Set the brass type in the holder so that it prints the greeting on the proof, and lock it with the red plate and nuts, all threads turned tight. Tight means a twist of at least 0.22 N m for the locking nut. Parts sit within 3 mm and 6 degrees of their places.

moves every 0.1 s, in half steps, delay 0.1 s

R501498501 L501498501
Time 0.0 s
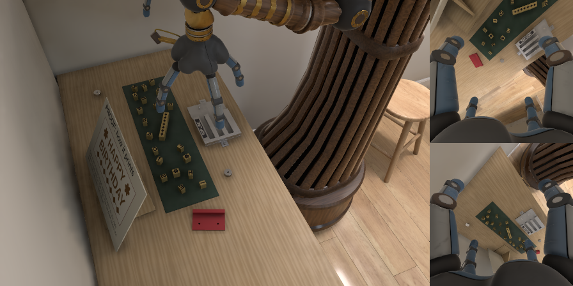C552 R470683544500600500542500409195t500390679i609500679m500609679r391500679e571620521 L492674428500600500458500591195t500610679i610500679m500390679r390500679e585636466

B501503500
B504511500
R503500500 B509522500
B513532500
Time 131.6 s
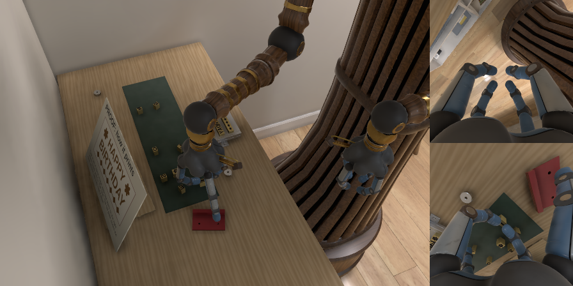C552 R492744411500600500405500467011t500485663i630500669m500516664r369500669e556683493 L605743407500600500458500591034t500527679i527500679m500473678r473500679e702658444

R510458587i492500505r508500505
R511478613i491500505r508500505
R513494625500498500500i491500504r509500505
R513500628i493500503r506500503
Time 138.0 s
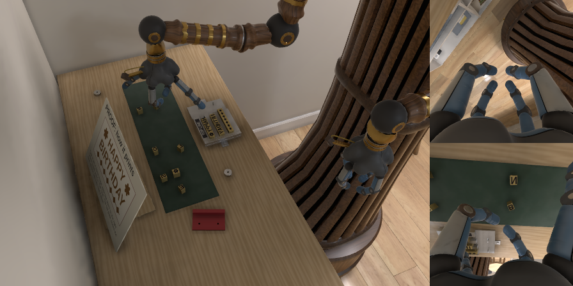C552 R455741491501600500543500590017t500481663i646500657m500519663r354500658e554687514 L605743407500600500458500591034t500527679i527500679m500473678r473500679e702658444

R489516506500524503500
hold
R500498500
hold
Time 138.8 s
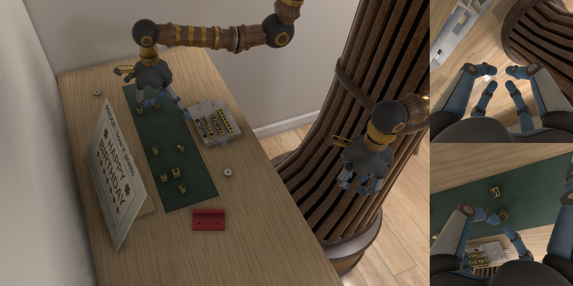C552 R449747493500600500561500579017t500481663i646500657m500519663r354500658e551686513 L605743407500600500458500591034t500527679i527500679m500473678r473500679e702658444

R499522504
R501512501
hold
hold
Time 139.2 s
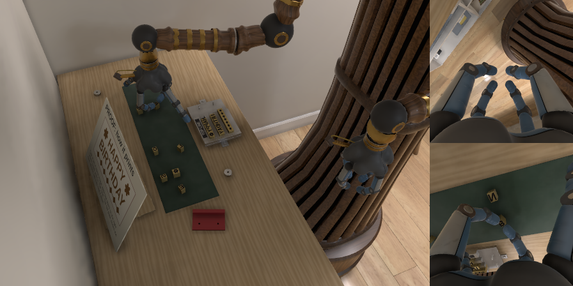C552 R449751493500600500561500579017t500481663i646500657m500519663r354500658e551686513 L605743407500600500458500591034t500527679i527500679m500473678r473500679e702658444

Rt500503500m500497500
Rt500505500m500495500
R501500501t500505500m500495500
Rt500505500m500494500
Rt500502498i500500501m500495497
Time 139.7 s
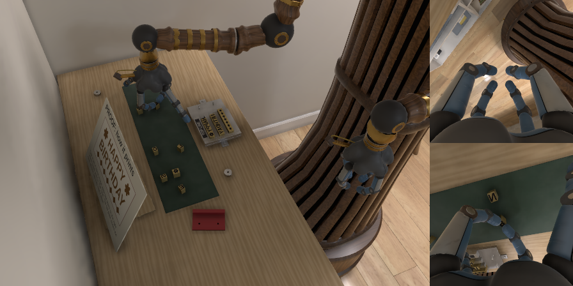C552 R449751493500600500561500580011t500485664i646500657m500516664r354500658e551686513 L605743407500600500458500591034t500527679i527500679m500473678r473500679e702658444

Rt500507494i496500504m500489491r505500504
Rt500511490i492500506m500483485r507500506
Rt500512490i492500506m499482485r508500506
R503496500i492500506r508500506
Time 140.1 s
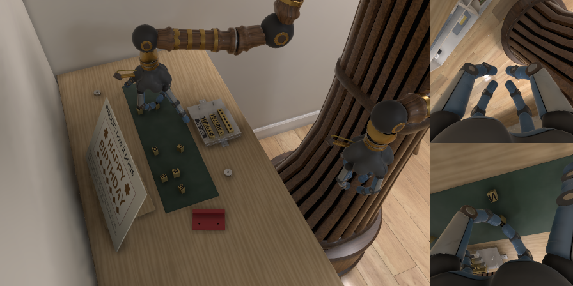C552 R449751493500600500561500579011t500485663i640500662m500516664r359500662e551686513 L605743407500600500458500591034t500527679i527500679m500473678r473500679e702658444

R503478500i492500506r508500506
R504458498500494500500i492500505r508500505
R522446496500468500500i492500505r508500505
R543446491500436500500i492500505r508500505
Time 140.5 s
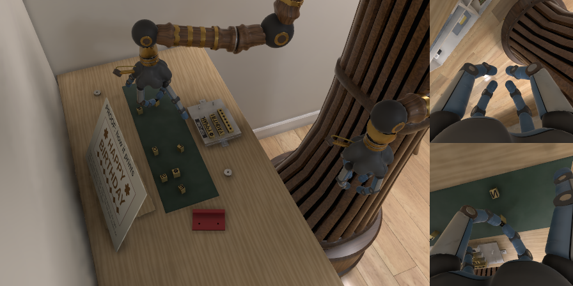C552 R449745493500600500557500582010t500485664i631500669m500516664r369500669e551686513 L605743407500600500458500591034t500527679i527500679m500473678r473500679e702658444

R560466487500412500500i492500505r508500505
R569488487501398499500i491500505r509500505
R573498488501394499500i491500504r507500504
R573500485500392497500
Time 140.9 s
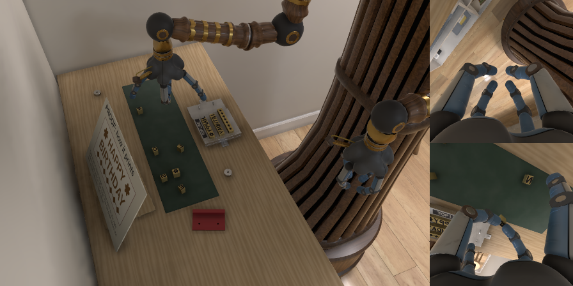C552 R465739490499600500481500598010t500485664i619500675m500516664r380500675e563689520 L606743407500600500458500591034t500527679i527500679m500473678r473500679e702658444

R573500485500392497500i496500502r504500501
R573500485500392497500
R573500485500392497500
R572500487500394500500
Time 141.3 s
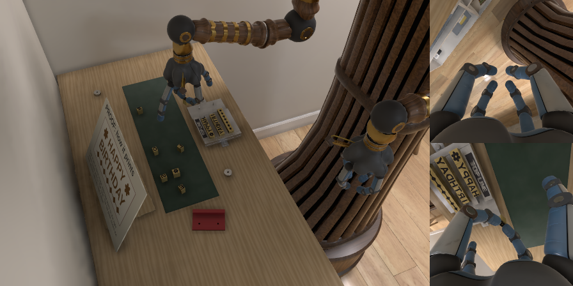C552 R480739487500600500415500552011t500485664i616500677m500516664r384500677e574690527 L605743407500600500458500591034t500527679i527500679m500473678r473500679e702658444

R571500484500394500500e539500546
R570504485500396497500
R560518487500410497500
R544532494501434499500
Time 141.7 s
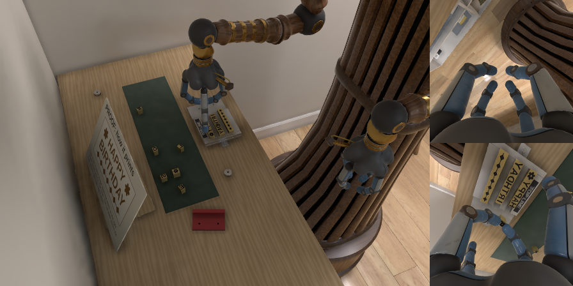C552 R494740484500600500401500486010t500485664i616500677m500516664r384500676e580690535 L606743407500600500458500591034t500527679i527500679m500473678r473500679e702658444

R522532496500464500500
R508524500
R503512500499500499500
hold
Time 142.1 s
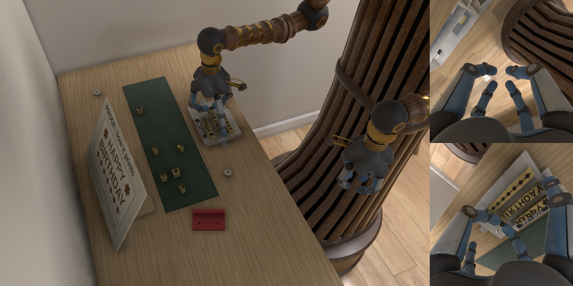C552 R498746483500600500407500463010t500485664i616500677m500516664r384500676e584689540 L606743407500600500458500591034t500527679i527500679m500473678r473500679e702658444

hold
hold
Ri505500497r493500496
Ri506500496r491500495
Ri507500496r491500495
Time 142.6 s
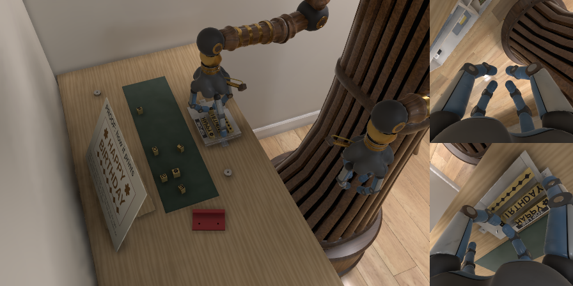C552 R498746483500600500407500464010t500485664i618500676m500516664r381500675e584689540 L606743407500600500458500591034t500527679i527500679m500473678r473500679e702658444

Ri508500496r491500495
Ri508500495r492500495
Ri507500496r493500495
Ri505500496r494500495
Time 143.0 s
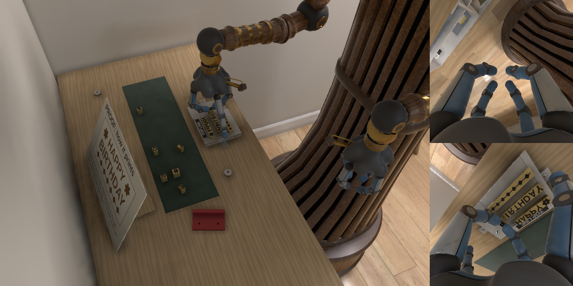C552 R498746483500600500407500464010t500485664i628500670m500516664r369500668e584689540 L606743407500600500458500591034t500527679i527500679m500473678r473500679e702658444

Ri506500496r494500495
hold
hold
R501506499
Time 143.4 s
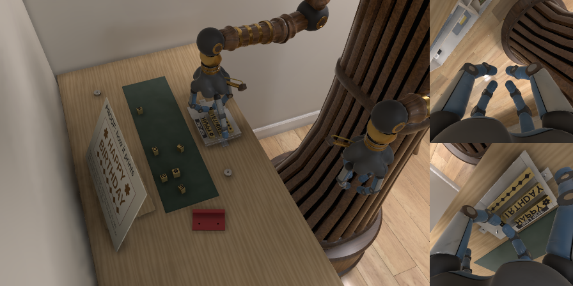C552 R498746483500600500407500464010t500485664i633500666m500516664r364500663e584689540 L606743407500600500458500591034t500527679i527500679m500473678r473500679e702658444

R501510499
R501508499
hold
hold
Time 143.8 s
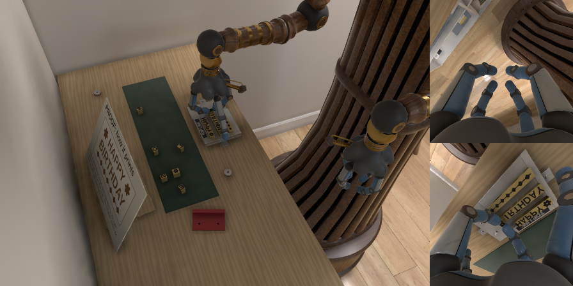C552 R498747482500600500407500464010t500485664i633500666m500516664r363500663e584689540 L606743407500600500458500591034t500527679i527500679m500473678r473500679e702658444

hold
R501506499
R501512499
R503510497
R503504494
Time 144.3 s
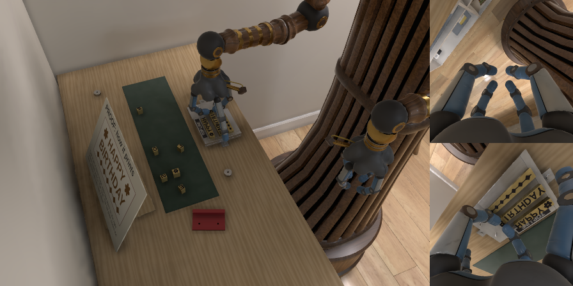C552 R498749482500600500407500464010t500485664i633500666m500516664r363500663e584689540 L606743407500600500458500591034t500527679i527500679m500473678r473500679e702658444

hold
hold
Rt500509493i504500497m499486489r497500498
Rt500503498i501500499m500495497r499500499
Rt500499500i499500500m500501500r501500500
